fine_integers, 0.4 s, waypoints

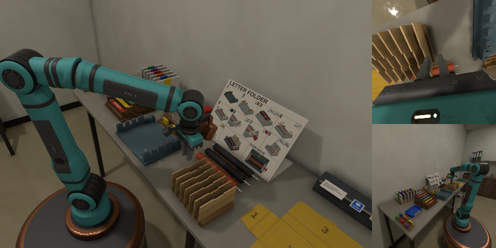R 349 -335 141, 0 0 -100, 15 99 0, 20. Camera -162 -809 802, 58 56 -59, 72 -69 6
34927,-33483,14062,2402,31315,73,2019

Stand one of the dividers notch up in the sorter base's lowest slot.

34332,-36004,12193,2404,31317,75,2019
